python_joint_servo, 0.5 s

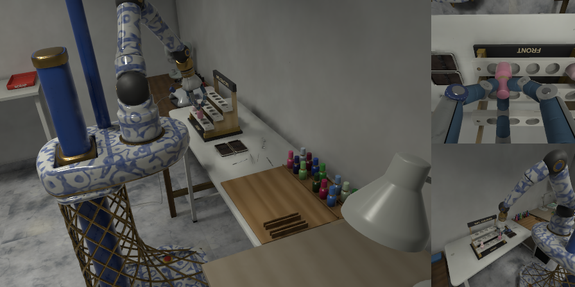R joints -79 37 -32 114 20 28 -23, 360 334 153, 19 -1 -98, 50 86 9, 14, tips 0 -15 146, 14 7 146, -12 7 146. Torso joints 580. Base. Camera -36 -1220 778, 25 85 -46, 94 -32 -9
arm.servo_j([-1.380, 0.654, -0.555, 1.991, 0.347, 0.489, -0.403])
arm.gripper.move(0.014)
arm.move_thumb(0.000, -0.015, 0.146)
arm.move_index(0.014, 0.007, 0.146)
arm.move_middle(-0.012, 0.007, 0.146)
torso.move(0.580)
base.move(0.000, 0.000, 0.000)

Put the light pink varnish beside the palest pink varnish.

arm.servo_j([-1.400, 0.846, -0.526, 1.607, 0.347, 0.695, -0.251])
arm.gripper.move(0.000)
arm.move_thumb(0.000, -0.002, 0.140)
arm.move_index(-0.001, -0.002, 0.138)
arm.move_middle(0.002, -0.002, 0.138)
